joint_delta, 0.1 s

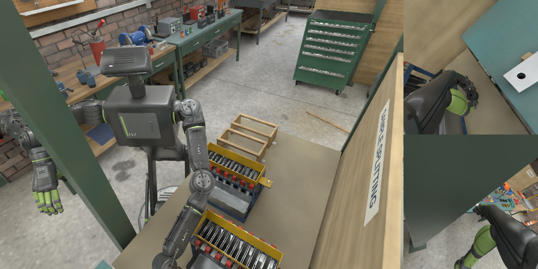R joints 107 73 -89 132 81 -71 42, 403 -230 339, 0 0 -100, 94 35 0, 96, tips 15 -22 117, 21 116 118, 4 117 119, -12 117 115, -28 114 95. L joints 66 14 -78 40 31 -75 94, 661 249 49, 0 0 -100, -54 -84 0, 19, tips 15 -31 124, 24 -65 125, 5 -64 125, -10 -41 58, -21 -40 52. Torso joints 456. Base. Camera 834 338 1024, -74 -7 -67, -6 100 -5

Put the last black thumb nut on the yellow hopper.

R500501500500500500500500t500500500m500500500l500500499 L543545497597530425498485t502484495i498509497m500508497r500500499l500500500 B500500500
